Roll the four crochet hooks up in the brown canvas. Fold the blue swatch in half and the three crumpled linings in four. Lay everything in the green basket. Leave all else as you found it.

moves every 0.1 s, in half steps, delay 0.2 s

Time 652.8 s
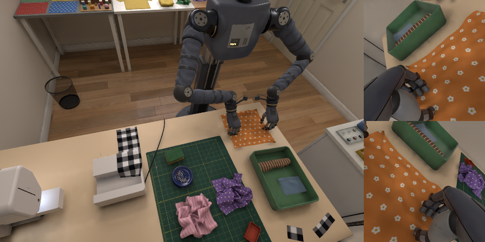C554 R598729401502600501536500407028t515525625i521568625m504568625r488568621l472569609e515653400 L651729411498600499488501599026t515474624i521433625m504433625r487434622l472431609e704652488

Rt500506500i500495500m500496501r500496500l500495500 Lt500495500i500505500m500505500r500506500l500505500
Rt500506499i500495500m500496500r500496500l500495500 Lt500495500i500505500m500505500r500505500l500505500
Rt500506499i500495500m500495500r500496500l501495500 Lt500495500i500506500m500505500r500506500l500505500
R500506496t500506500i500495500m500495500r500496500l501495500 Lt500495500i500506500m500505500r500506500l500505500
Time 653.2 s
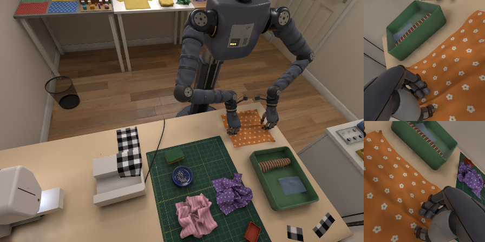C554 R598729401502600501535500406019t515528625i521562625m504563625r488563621l472563609e516653400 L651729411498600499488501599017t515471625i521439626m504439625r487440622l472438609e704652488

Ri500495500m500495500r500496500l500495500 Lt500495500i500506500m500505500r500506500l500505500
Rt500504500i500495500m500495500r500496500l500495500 Lt500495500i500506500m500505500r500506500l500505500
Rt500506500i500494500m500495500r500496500l500495500 Lt500494500i500506499m500505500r500506500l500505500
Rt500507500i500494500m500495500r500496500l500495500 Lt500494500i500507499m500505500l500505500
